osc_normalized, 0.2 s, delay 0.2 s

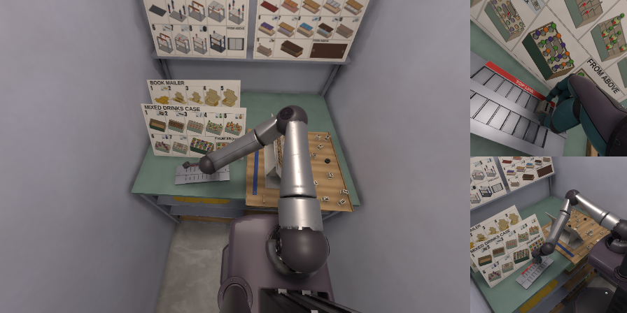R 458 303 44, 1 -3 -100, 99 11 0, 15, tips 15 25 124, 15 69 125, 7 43 68, -10 41 60, -22 40 54. Base. Head 3 57. Camera 13 158 842, 54 3 -84, 5 -100 0

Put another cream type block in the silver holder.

[0.024, -0.159, 0.279, 0.002, 0.000, -0.188, 0.52, 0.000, 0.000, 0.000, 0.000, 0.000, 0.000, 0.000, -0.001, 0.023, 0.000, 0.001, 0.012, -0.003, 0.001, 0.007, 0.000, 0.000, 0.000, 0.000, 0.000]
